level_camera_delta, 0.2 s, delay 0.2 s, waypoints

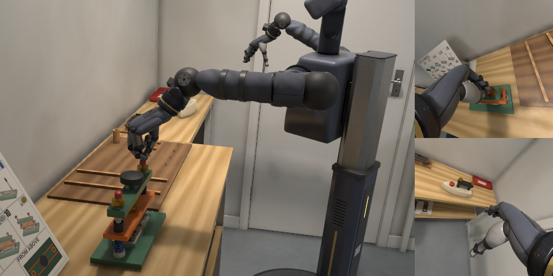R 243 342 2045, 0 100 0, -77 0 63, 96, tips 15 -12 123, 21 106 124, 4 106 125, -13 107 122, -28 104 102. L -141 431 1057, -1 100 1, 96 1 27, 0, tips 15 -42 123, 24 -49 125, 6 -47 123, -10 -40 62, -21 -39 56. Base. Camera 621, 2 33 94, 100 -6 0

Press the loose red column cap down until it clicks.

R501502501500501499500 L496522497500500497500t500495499i499504499m500500501r499499500l500499500 B500500499
